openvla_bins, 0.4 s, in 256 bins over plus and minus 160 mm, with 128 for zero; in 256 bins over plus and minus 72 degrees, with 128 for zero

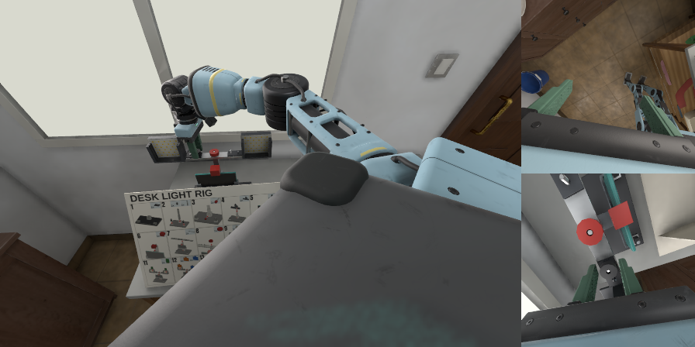R -226 -79 663, 0 72 69, -9 69 -72, 34. L -560 321 -12, 0 73 68, 66 -51 55, 110. Base. Head -49 43. Camera 1441, 0 -73 -68

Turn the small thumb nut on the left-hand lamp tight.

128 128 127 128 114 114 80 128 128 128 128 128 128 255 128 128 128 128 128
